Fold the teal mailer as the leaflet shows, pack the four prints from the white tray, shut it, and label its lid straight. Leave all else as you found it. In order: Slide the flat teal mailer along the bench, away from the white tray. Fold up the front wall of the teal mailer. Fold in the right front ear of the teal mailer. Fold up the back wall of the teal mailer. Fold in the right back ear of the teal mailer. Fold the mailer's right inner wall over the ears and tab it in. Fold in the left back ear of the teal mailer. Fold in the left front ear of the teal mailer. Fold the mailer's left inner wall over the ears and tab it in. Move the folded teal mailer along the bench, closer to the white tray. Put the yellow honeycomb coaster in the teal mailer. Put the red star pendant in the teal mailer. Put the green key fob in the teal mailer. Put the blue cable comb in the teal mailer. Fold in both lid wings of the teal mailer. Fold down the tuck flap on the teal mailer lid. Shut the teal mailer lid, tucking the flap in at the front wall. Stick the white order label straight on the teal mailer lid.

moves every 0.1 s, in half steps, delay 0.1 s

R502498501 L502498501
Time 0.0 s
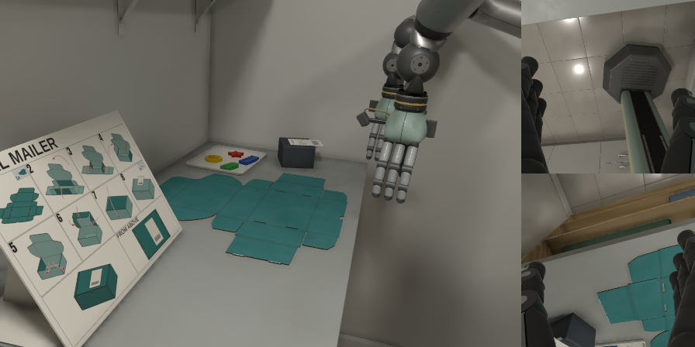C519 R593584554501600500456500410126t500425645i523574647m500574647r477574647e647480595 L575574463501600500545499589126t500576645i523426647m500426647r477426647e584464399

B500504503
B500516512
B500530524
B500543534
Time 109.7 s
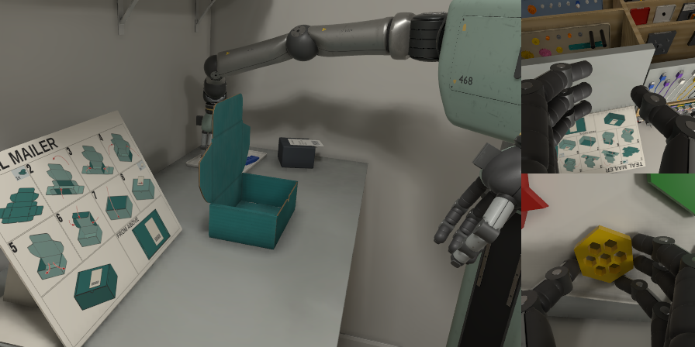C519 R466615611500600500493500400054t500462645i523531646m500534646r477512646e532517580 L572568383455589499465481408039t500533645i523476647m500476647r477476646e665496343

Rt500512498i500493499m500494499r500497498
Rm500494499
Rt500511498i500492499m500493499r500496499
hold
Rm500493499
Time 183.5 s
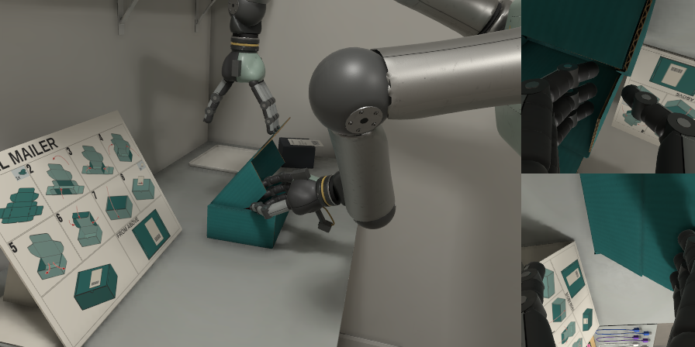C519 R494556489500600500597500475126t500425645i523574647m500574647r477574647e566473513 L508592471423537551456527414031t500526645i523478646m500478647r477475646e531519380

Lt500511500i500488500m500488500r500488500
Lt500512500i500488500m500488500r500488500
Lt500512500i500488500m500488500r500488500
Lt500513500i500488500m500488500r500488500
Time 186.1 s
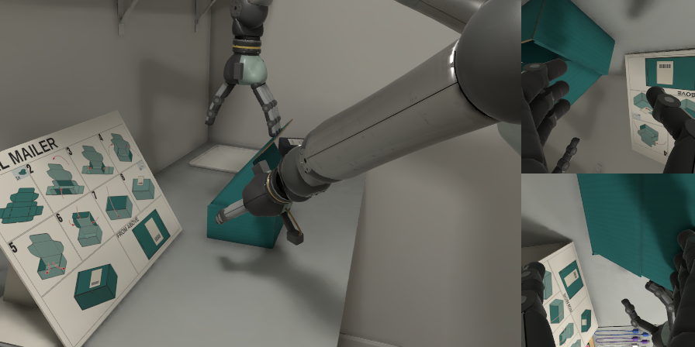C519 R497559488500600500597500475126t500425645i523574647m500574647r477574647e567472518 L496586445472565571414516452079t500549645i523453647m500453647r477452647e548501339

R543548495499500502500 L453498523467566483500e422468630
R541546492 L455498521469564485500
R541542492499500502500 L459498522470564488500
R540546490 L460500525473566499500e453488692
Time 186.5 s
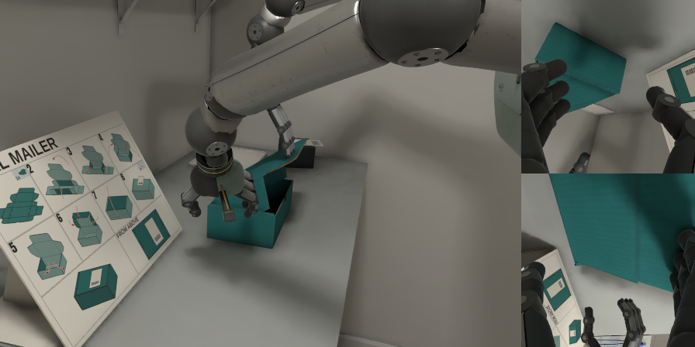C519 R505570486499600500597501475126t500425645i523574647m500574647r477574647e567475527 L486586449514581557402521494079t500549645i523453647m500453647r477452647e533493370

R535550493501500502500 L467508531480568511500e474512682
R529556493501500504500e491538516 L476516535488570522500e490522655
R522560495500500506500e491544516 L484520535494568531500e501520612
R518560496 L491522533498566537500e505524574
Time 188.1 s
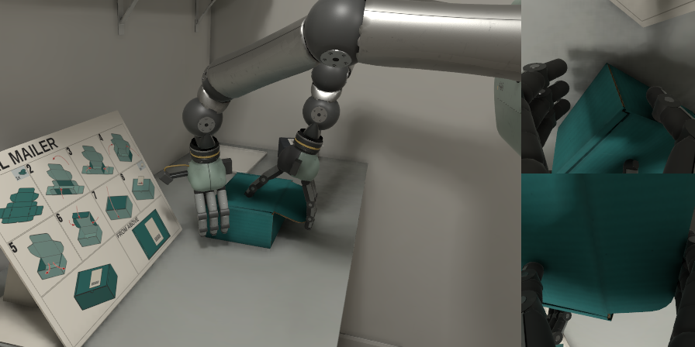C519 R519602483472596507593529476126t500423644i523574646m500574646r477574646e565491534 L480603474506597523469480593079t500549645i523453647m500453647r477452647e531503411

Rm500499501r500499501
L502498501
Rt500503501
Rr500498501 L502500501
Rt500503501
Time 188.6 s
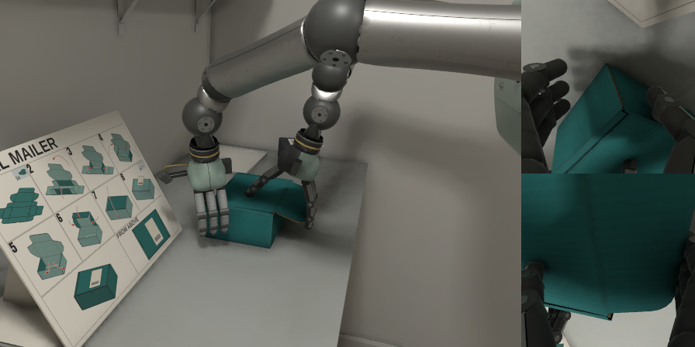C519 R519601483472596507593529476126t500424645i523574646m500575646r477575646e565491534 L480603474506597523469480593079t500549645i523453647m500453647r477452647e531503411

Rm500498500
Rm500497500r500497501
R506504500503500505500m500497501 L510502503
R518510496504500516500m500498501 L522508510
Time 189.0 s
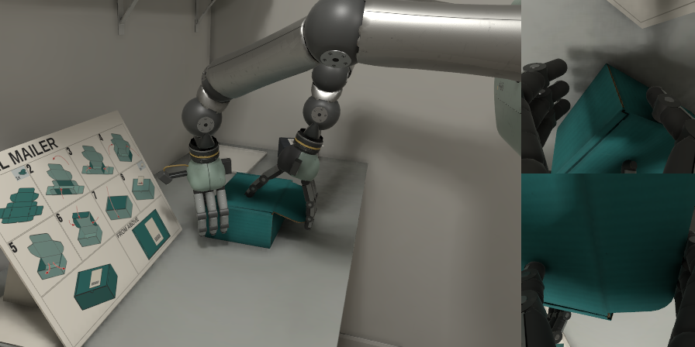C519 R520602483470595508592531476126t500425645i523574646m500573646r477574646e565491534 L480604474506597523469480593079t500549645i523453647m500453647r477452647e531503411

R513508497505500520500m500500501r500498501 L523508508
R493496502506500522500m500501500r500500501 L515502504
R474486505506500518500r500501500
R464484509t500499500 L504500499
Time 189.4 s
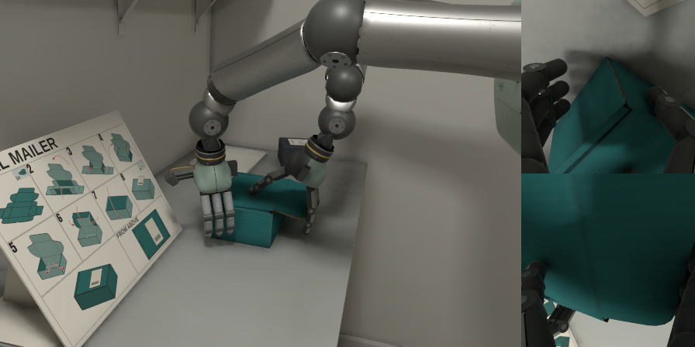C519 R519602483457589511587545478126t500426646i523574646m500575646r477576646e564491532 L482605476506597523469480593081t500551645i523453647m500453647r477452647e531503411

R457482513500502500500
R455480515498502493500t500498499i500499501 Lt500497500
R459476514495502486500r500495502 Lt500496500
R464472511493500480500m500496501r500495502 Lt500495500
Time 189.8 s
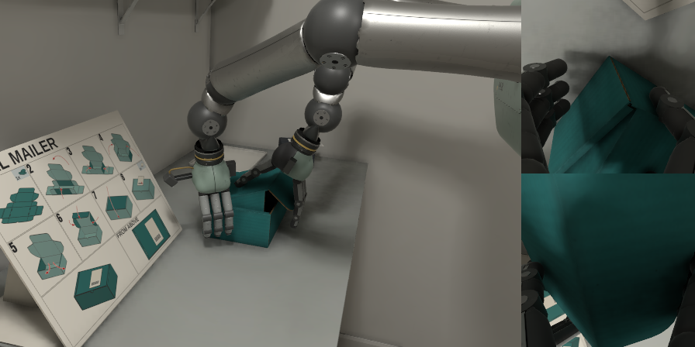C519 R510598485461592510589540477126t500424645i523575646m500576646r477576646e565490533 L482605476506597523468480593082t500552645i523453647m500453647r477452647e531504411

R469464508495500480500i500498501m500496501r500495502 Lt500495500
R473458507495502486500m500497501 Lt500495500
R474462505
R469470508500500500500m500499501r500496501 Lt500496500
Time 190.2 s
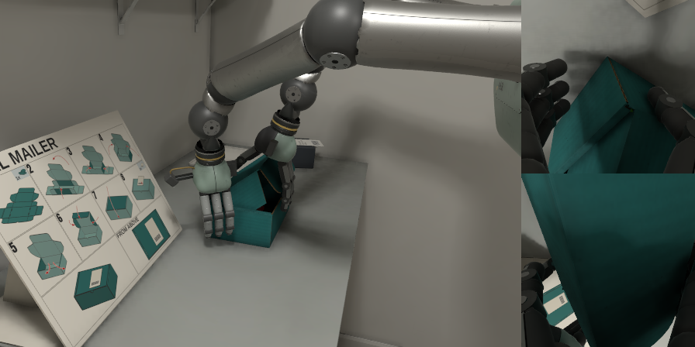C519 R504591487471595507592530476126t500424645i523574647m500573647r477574646e565486533 L482605476506597523469480593080t500550645i523453647m500453647r477452647e531504411

R471480509501500502500 Lt500496500
R480488507501500504500r500497501
R489494503501500504500
Rr500499501
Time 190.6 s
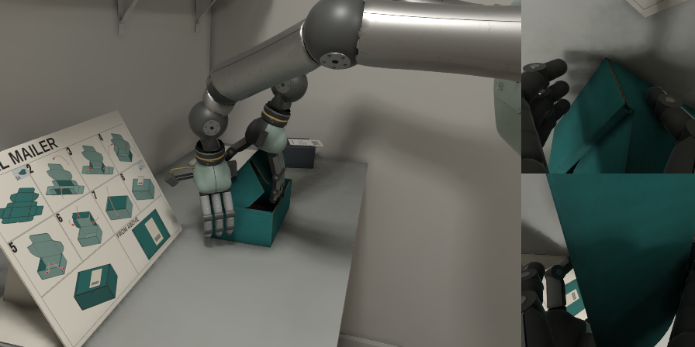C519 R500589488469595508592532476126t500424645i523574647m500573647r477572647e565486532 L482605476506597523469480593079t500549645i523453647m500453647r477452647e531504411

Rm500499500r500499501
Rr500499501
Ri500500499r500499501 Lt500497501
Ri500500499m500501500
Ri500501500
Ri500501500
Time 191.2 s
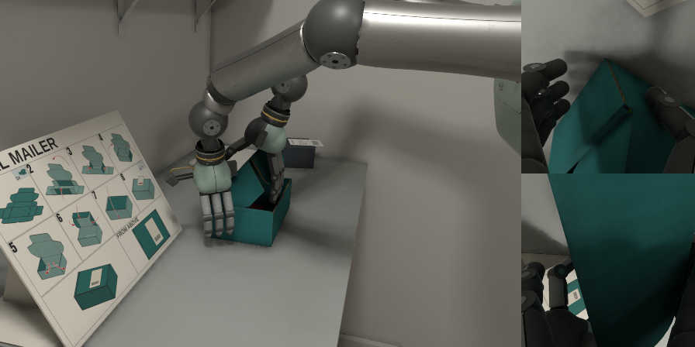C519 R499588488468594508592533476126t500424645i523574646m500574647r477575647e565486532 L483605476506597523469480593079t500549645i523453647m500453647r477452647e531504411

R513500497499500496500e498500493 Lt500498500
R535504493497500489500r500497501e501496498 L506500500500502500500
R556508486494502482500
R571510482494502478500
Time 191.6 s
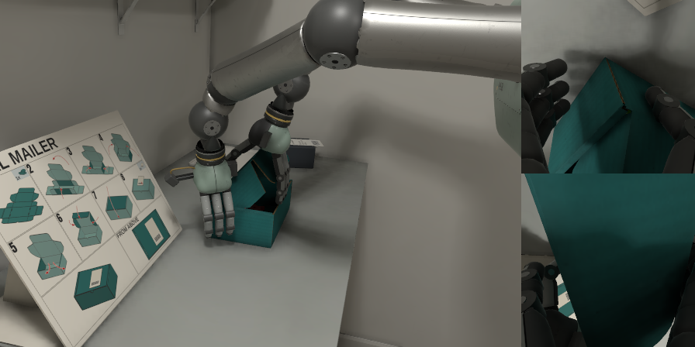C519 R506590486476597506594525476126t500424645i523574646m500574647r477573647e566485533 L483605476506597523469480593078t500548645i523453647m500453647r477452647e531504411

R567496483494500478500 Lt500499500
R547468488495500478500 Lt500501500
R522444495495500480500t500504502
R493430502495500486500r500501500 Lt500502500
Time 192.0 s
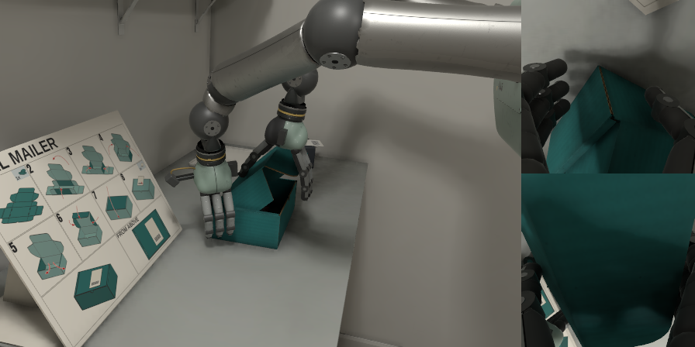C519 R516584483491600502596509475126t500423644i523574646m500574647r477572647e567482534 L483605476506597523470480593078t500548645i523453647m500453647r477452647e531504411

R482444506498500491500t500501501r500501499
R491472502r500501499
L502498499
Rr500501500
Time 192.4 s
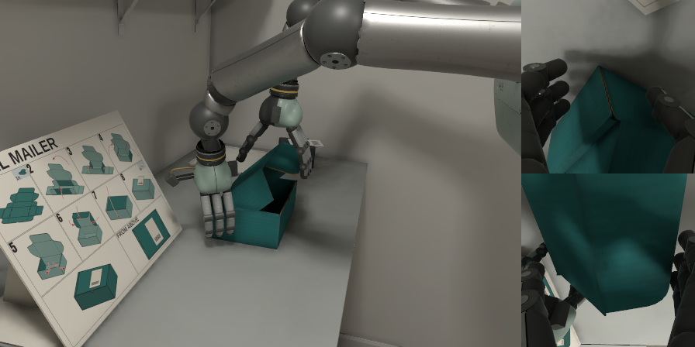C519 R514577484495600501597505475126t500424645i523574646m500574647r477573647e568479533 L483605476506597523470480593079t500549645i523453647m500453647r477452647e531504411

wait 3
R502498501
R501498502
hold
hold
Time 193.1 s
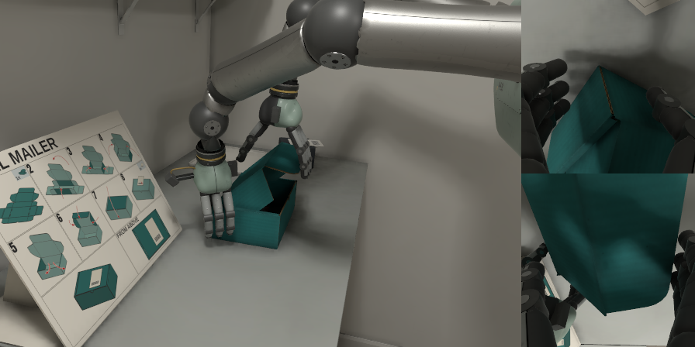C519 R514577484495600501597505475126t500424645i523574646m500574647r477574647e568479533 L483605476506597523470480593079t500549645i523453647m500453647r477452647e531504410

hold
R502480501500498500500 L507498498500498500500
R499464502499496498500 L509498496
R488462505501496498500 L509498496500498500500
R477472508500496500500 L509498496500496500500
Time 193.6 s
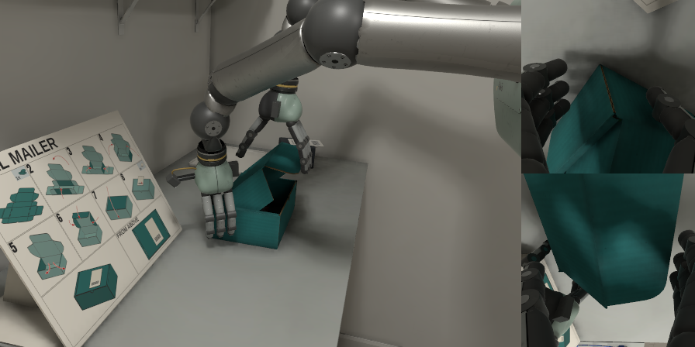C519 R513572485496600501597504477126t500424645i523574646m500574647r477574647e568476532 L484605475506597523469480593079t500549645i523453647m500453647r477452647e530503409

R471496507499498502500 L509498496
R473520507 L507498496500498500500
R482534506 L507498498
R488538505 L504498499
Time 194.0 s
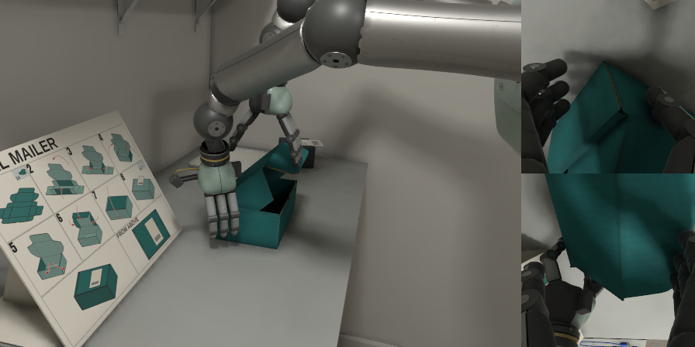C519 R507573486496600501597505478126t500424645i523574646m500574647r477574647e567478529 L485605475506597523467480592079t500549645i523453647m500453647r477452647e530503407

R486534505501500502500
R482532506502500507500
R476528506504500518500
R478526506507500529500i500498501e503504513
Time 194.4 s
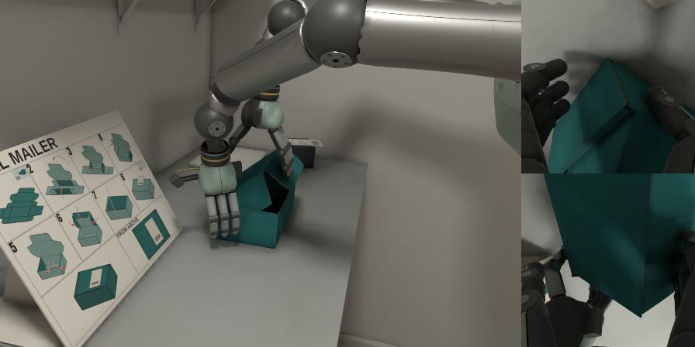C519 R503581487492600502597508478126t500424645i523575646m500576646r477576646e565483529 L485605475506597523467480592079t500549645i523453647m500453647r477452647e530503407

R493518504510500542500m500497501r500497501
R515512498511500551500r500496501
R537508491509500546500i500496501m500496501
R553504487506500531500i500496502r500495502
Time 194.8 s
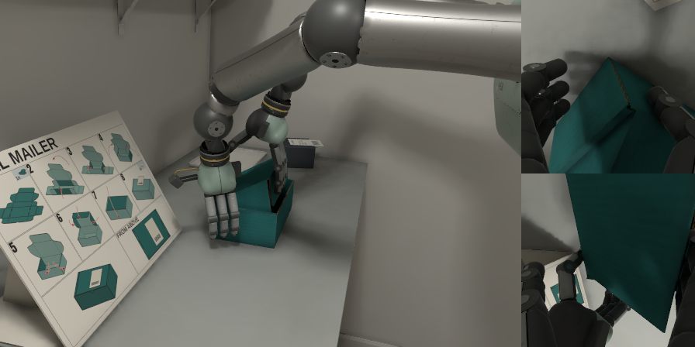C519 R502585487463592509590538480126t500424645i523576646m500576646r477576646e568481535 L485605475506597523466480592080t500550645i523453647m500453647r477452647e530503407

R565502488502500509500m500496501r500496501 Lt500498499
R572500492499500489500i500499501m500499501r500499501
R571502506494500469500i500501500m500501500r500501500
R563510519490500458500i500501499r500502499
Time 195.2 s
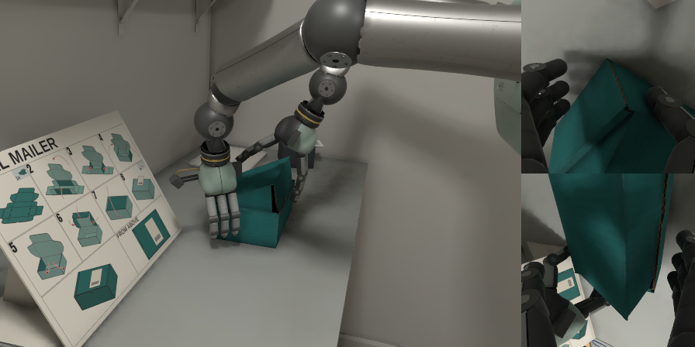C519 R516585486461592509589540480126t500424645i523573647m500573647r477572647e569480539 L485605475506597523467480592079t500549645i523453647m500453647r477452647e530503407

R550522513490500458500i500501499
R537530500493500465500e494520500
R526534495493500471500r500501500e489522489 Lt500501501
R518534494494500476500t500501500e488528491
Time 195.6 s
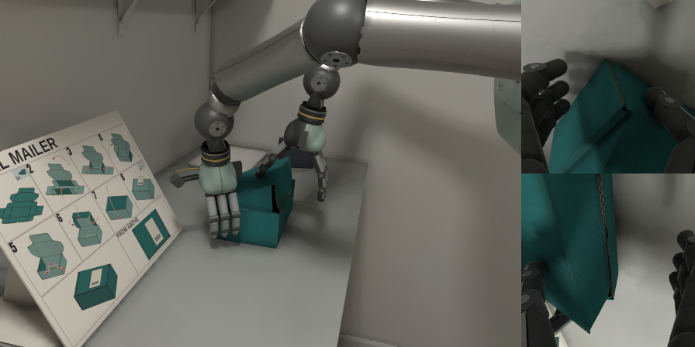C519 R526590488488599503597512478126t500423645i523574647m500573647r477573646e569483541 L485605475506597523467480592078t500548644i523453647m500453647r477452647e530503407

R514534495496500482500
R509532498499500489500
R506518500t500503501
R504506499499500498500t500504501
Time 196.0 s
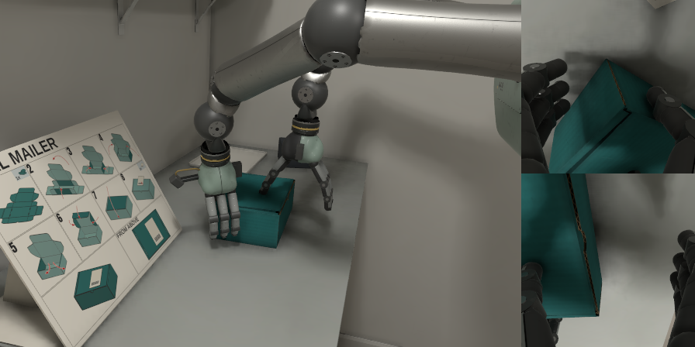C519 R529597487499600501598501478126t500422644i523574647m500573647r477574647e567488539 L485605475506597523467480592079t500549645i523453647m500453647r477452647e530503407

Rt500505502
R504500501
R504492501t500506502i500498500m500499500r500498500 L502496499t500498500i500502500m500501500r500501500
R505452505500500500500t500508501i500495500m500495500r500495500 L499486498t500495500i500505500m500505500r500505500
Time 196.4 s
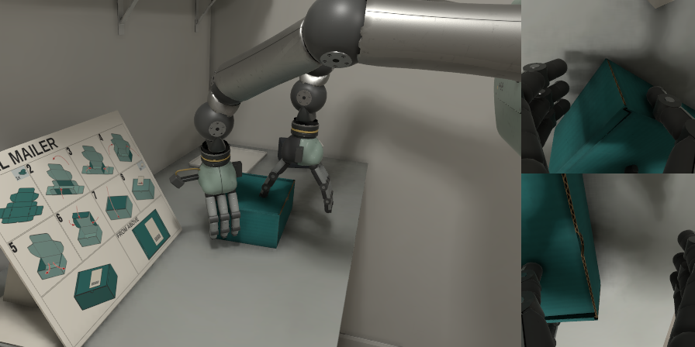C519 R529597487499600500598501478126t500422644i523574647m500573647r477574647e568488540 L485605475506597523467480592079t500549645i523453647m500453647r477452647e530503407

R508412517501500502500t500510501i500492500m500492500r500492500 L493476494t500492500i500509500m500508500r500508500
R520422551504502509500t500510500i500490500m500490500r500490500 L494468492t500489500i500511500m500511500r500511500
R531456587504502516500t500510500i500489500m500490500r500489500e554466577 L494468492i500512500m500512500r500512500
R538482605505502520500t500508500i500489500m500489500r500489500e565482590 L495470495t500492500i500512500m500512500r500512500
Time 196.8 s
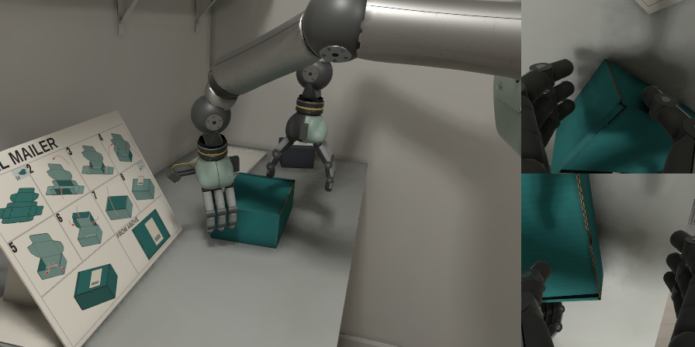C519 R531583495494600502597506477112t500434645i523564647m500564647r477564647e576478551 L483600473506597524467480592063t500542645i523462647m500461647r477461647e530499406

R539494612506502522500t500507500i500489500m500489500r500489500e571490589 L495470497498502501500t500491500i500512500m500512500r500512500
R537498609507502520500t500506500i500489500m500489500r500489500e577498585 L497470495497506503500t500489500i500512500m500512500r500512500
R538496607507504520500t500506500i500489500m500489500r500489500e584510582 L500470494497510503500t500488500i500505500m500506500r500506500
R540496608507504520500t500507500i500489500m500489500r500489500e597518586 L503468490495512503500t500492500i500505500m500505500r500505500
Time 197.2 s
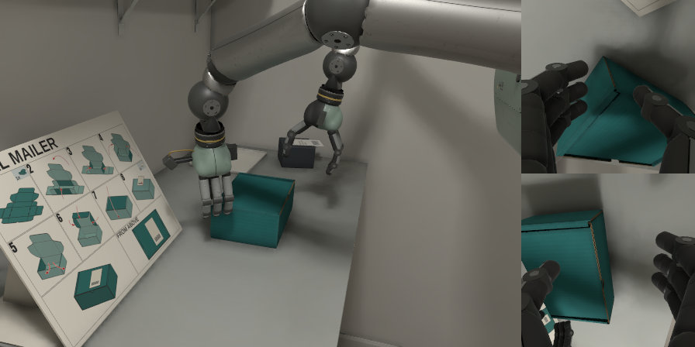C519 R539582520478597506594523476091t500442646i523550647m500551647r477551647e594477571 L482594473505597522470481593039t500532645i523475647m500475647r477475647e530495406

R538496605507502520500t500508500i500488500m500489500r500489500e606540584 L508470494493514502500t500494500m500503500r500503500
R538498607506502522500t500509500i500488500m500489500r500489500e625554583 L507472496493516502500t500498499i500501500r500502500
R538500607506502522500t500510500i500495500m500490500r500495500e636570571 L507476496493516504500t500494498i500503499m500504499r500504499
R537496609507504520500t500510500i500495500m500495500r500495500e645574555 L507478496495516505500t500498500i500501500m500501500r500501500
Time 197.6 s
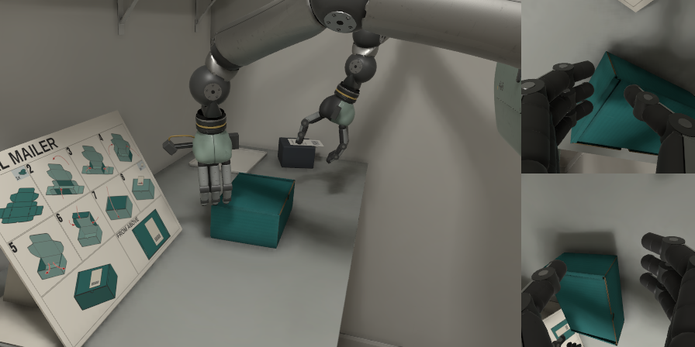C519 R546581544463592511589539476071t500450646i523537647m500538647r477538647e622489589 L483588471505598517481484597029t500525645i523478647m500478647r477478647e532489409

R539496610507504520500t500510500i500497500m500496500r500496500e654572537 L510480494495516505500t500495499i500502499m500502499r500503499
R538496605506502522500t500509500 L510480492493516504500t500500501i500500501m500499500r500499500
R538498605506502522500t500501500i500499500r500499500 L510478492493516502500e506492518
R538498607507504520500t500503499i500497499m500497499r500496499 L509480496493516502500e505498514
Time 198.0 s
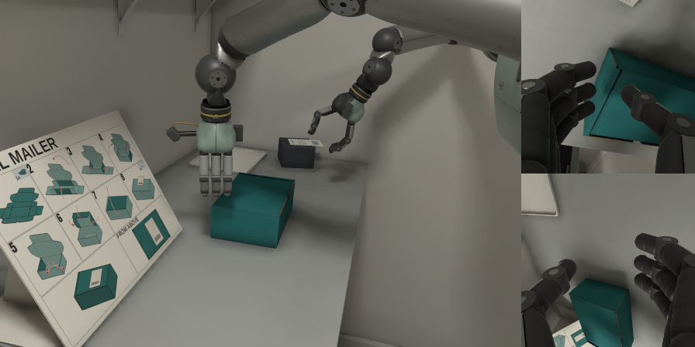C519 R554581568449584515581554476056t500460646i523534647m500533647r477534647e658505594 L484584471503599511493489599025t500522645i523479646m500480646r477480646e533485410

R537496609508504523500i500499500m500500499r500499500 L507480496495516505500e505492514
R536496607508502523500t500505499r500499500 L507480496495516505500e507486514
R538502605507502520500t500503499i500499500m500499500r500499500 L510480494493516504500e508486517
R535514600506502518500t500507499i500496499m500497500r500496499e565520466 L510480494493516504500
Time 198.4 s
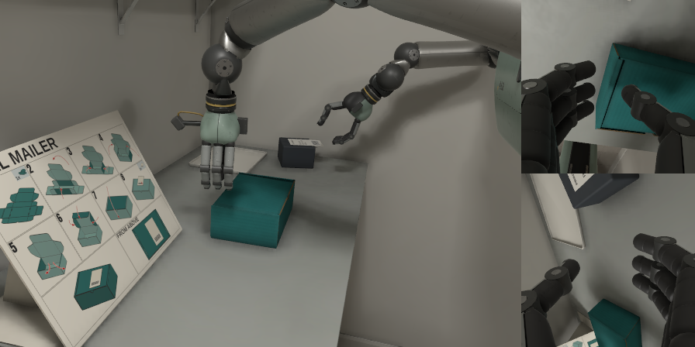C519 R561581593436574521570567477052t500463645i523533647m500533646r477533647e684517585 L486579470501600507506493600026t500523645i523479647m500479646r477479646e534482412

R534536598504502516500t500502500i500501500m500501500r500501500e544506476 L508480494493516502500
R527560584504502509500i500501500r500501500e510498494 L507480496493516502500
R520576565m500502500e482480514 L509482496495514503500
R512550534501500502500e477476517 L507488496497508503500e501498504
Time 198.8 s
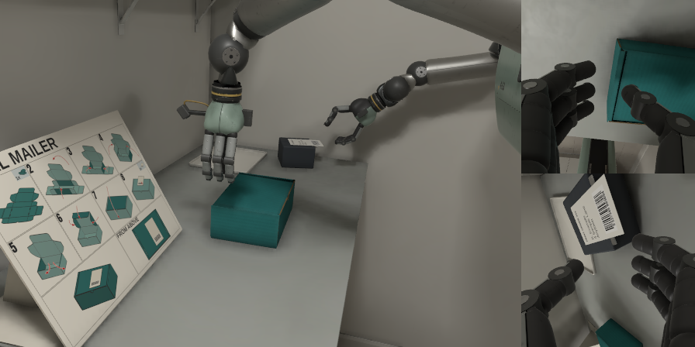C519 R567591613430567524564574478049t500465645i523532646m500533646r477532646e688516583 L488575470499600501518499598026t500523645i523479647m500479646r477479646e536478414

R505514505
R502498494
hold
hold
